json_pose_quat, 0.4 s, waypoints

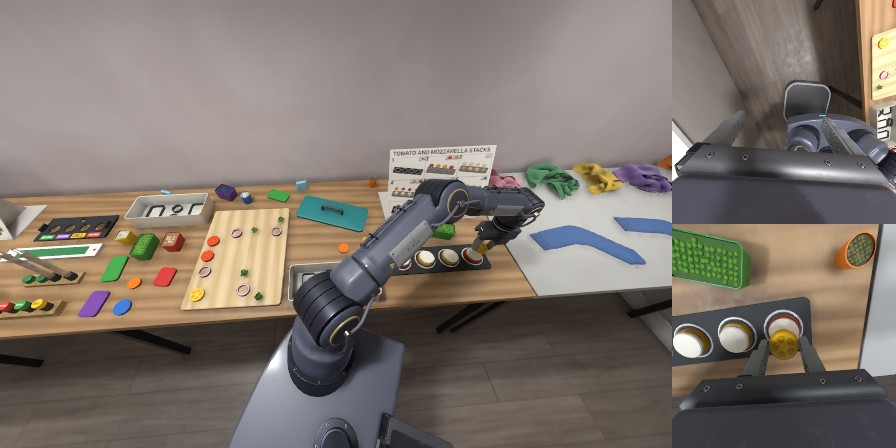R -349 -654 843, 0 0 -100, -93 -36 0, 43. L 333 270 1249, 0 0 -100, 0 -100 0, 110. Base. Head -70 52. Camera -5 -72 1523, 21 -58 -79, -94 -34 0
{"right": {"position": [-0.349, -0.654, 0.843], "rotation": [0.001, -0.824, 0.567, -0.002], "gripper": 0.043}, "left": {"position": [0.333, 0.270, 1.249], "rotation": [0.001, -1.000, 0.000, 0.000], "gripper": 0.110}, "base": [0.000, 0.000, 0.000], "head": [-1.224, 0.907]}

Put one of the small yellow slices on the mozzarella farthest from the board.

{"right": {"position": [-0.350, -0.655, 0.840], "rotation": [0.001, -0.824, 0.567, -0.001], "gripper": 0.042}, "left": {"rotation": [0.000, -1.000, 0.000, 0.001]}, "head": [-1.222, 0.906]}
